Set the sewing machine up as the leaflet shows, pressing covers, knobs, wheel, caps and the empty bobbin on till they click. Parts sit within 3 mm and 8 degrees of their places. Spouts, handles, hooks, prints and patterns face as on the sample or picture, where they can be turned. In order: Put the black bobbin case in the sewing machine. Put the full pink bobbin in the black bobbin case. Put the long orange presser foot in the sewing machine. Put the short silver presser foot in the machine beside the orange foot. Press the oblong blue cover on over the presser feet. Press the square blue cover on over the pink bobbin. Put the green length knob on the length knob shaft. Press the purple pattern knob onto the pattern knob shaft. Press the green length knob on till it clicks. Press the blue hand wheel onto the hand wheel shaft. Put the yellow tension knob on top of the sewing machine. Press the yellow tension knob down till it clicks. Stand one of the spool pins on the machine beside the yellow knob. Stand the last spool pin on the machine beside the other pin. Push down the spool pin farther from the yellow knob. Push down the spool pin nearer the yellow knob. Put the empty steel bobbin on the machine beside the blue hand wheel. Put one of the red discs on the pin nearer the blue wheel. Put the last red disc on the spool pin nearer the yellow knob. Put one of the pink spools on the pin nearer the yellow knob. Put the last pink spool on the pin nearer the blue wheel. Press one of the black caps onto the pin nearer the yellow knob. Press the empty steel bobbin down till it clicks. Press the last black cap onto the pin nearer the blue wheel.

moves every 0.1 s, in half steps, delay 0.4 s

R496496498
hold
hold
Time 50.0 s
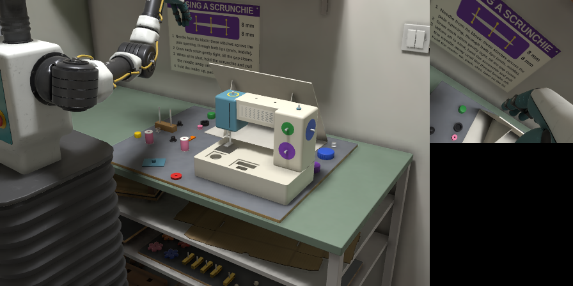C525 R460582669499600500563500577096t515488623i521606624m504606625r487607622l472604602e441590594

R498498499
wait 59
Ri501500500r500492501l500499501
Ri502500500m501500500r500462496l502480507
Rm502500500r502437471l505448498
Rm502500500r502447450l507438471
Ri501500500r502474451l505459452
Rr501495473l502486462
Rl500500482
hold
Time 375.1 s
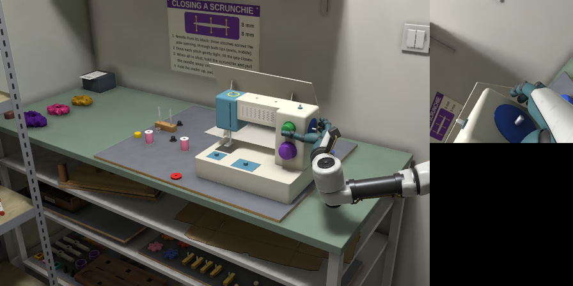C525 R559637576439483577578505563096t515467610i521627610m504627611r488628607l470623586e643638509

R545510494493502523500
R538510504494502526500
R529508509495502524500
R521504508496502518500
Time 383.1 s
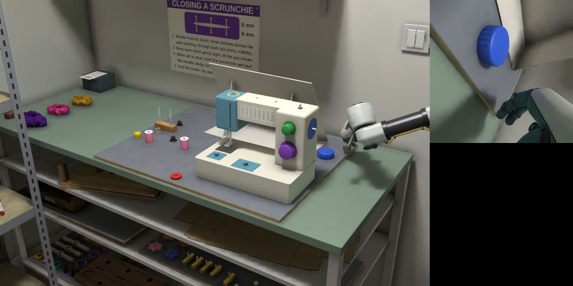C525 R620674621566568533443516580067t515506625i524588625m506588625r490540567l479539560e671610552

R464490496496526536500
R461488497496524538500
R458486496494524537500
R457482498494524537500
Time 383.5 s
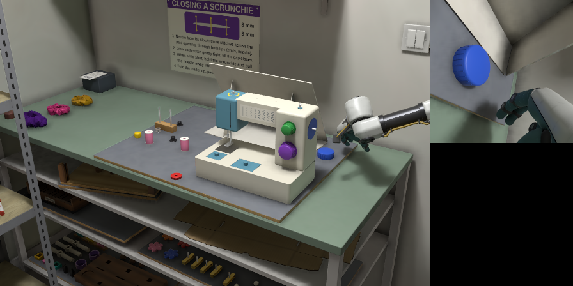C525 R614675621552582521454506589067t515506625i524588625m506588625r490540567l479539560e670608555

R453480496492524536500
R452476493492524536500
R450474494493524534500
R452472495494522532500
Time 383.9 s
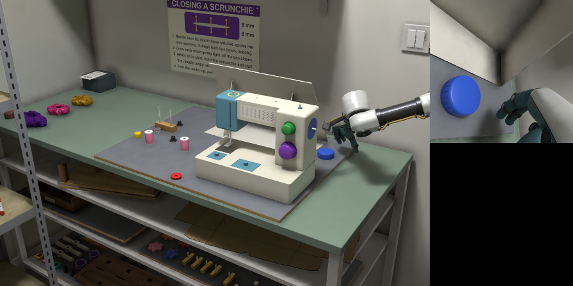C525 R606674621534593511468500595067t515506625i524588625m506588625r490540567l479539560e669605557

R460476495494518528500
R471480495495512520500
R485488495497506512500
R493492497
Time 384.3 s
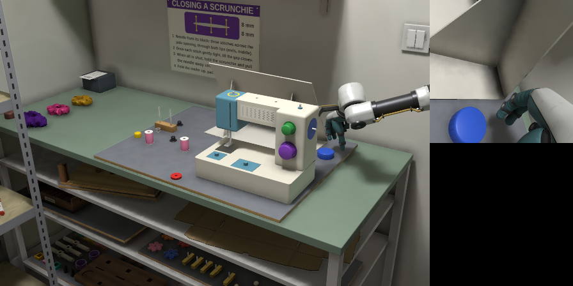C525 R596670620512599503484499599067t515506625i524588625m506588625r490540567l479539560e667603559

R499496497
hold
hold
hold
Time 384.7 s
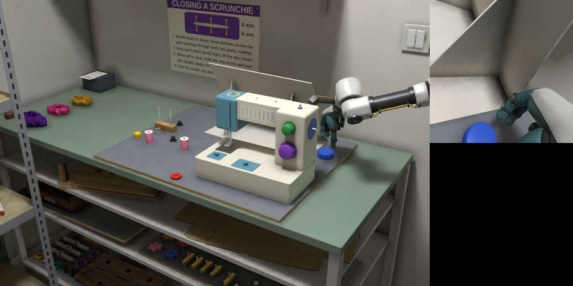C525 R591668619500600500491501600067t515506625i524588625m506588625r490540567l479539560e665601560

hold
hold
hold
hold
hold
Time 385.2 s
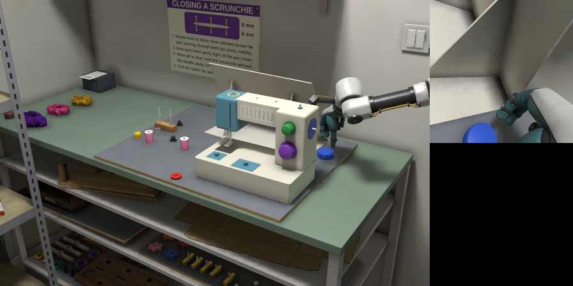C525 R590668619500600499491501600067t515506625i524588625m506588625r490540567l479539560e665601560

hold
hold
hold
hold
